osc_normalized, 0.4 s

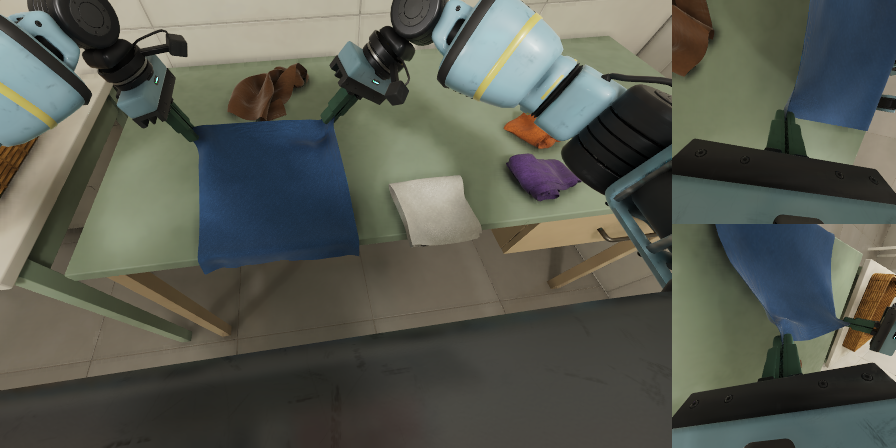R 632 -60 948, 3 64 -77, -33 73 60, 2. L 654 209 922, 5 -26 -96, -100 -1 -5, 2. Base. Head -8 58. Camera 187 -10 1282, 52 -7 -85, -14 -99 0

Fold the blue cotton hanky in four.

[0.053, 0.005, -0.008, 0.002, -0.037, -0.038, 1.00, 0.102, 0.002, -0.007, 0.004, -0.067, 0.002, 0.99, 0.000, 0.000, 0.000, 0.000, 0.000]
